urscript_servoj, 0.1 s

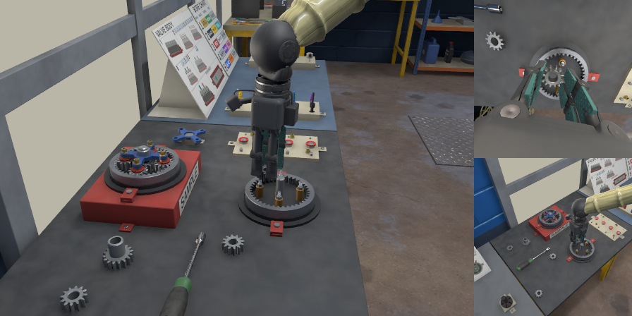R joints 141 39 34 116 -61 -60 49, 662 -227 106, 2 1 -100, 1 -100 -1, 35. Torso joints 560. Base. Camera 456 475 509, 32 -82 -47, -93 -36 0
servoj([2.4646, 0.6815, 0.5938, 2.0209, -1.0576, -1.0496, 0.8554])
rq_move(174)
set_torso([0.560])
set_base([0.000, 0.000, 0.0000])

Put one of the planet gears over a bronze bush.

servoj([2.5529, 0.7584, 0.5390, 2.1236, -1.0828, -1.0737, 0.8936])
rq_move(255)
set_base([0.000, 0.000, 0.0003])
